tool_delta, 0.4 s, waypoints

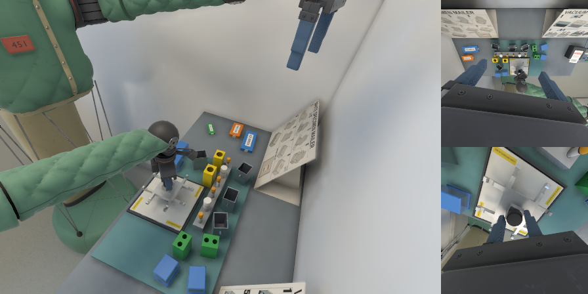R -117 621 467, 0 100 0, 33 0 -94, 39. L 172 131 411, 0 100 0, -56 0 -83, 110. Base. Camera 740, 7 68 73, 99 -11 0

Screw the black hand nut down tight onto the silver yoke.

R500500500500500504487 L500500500 B500500500
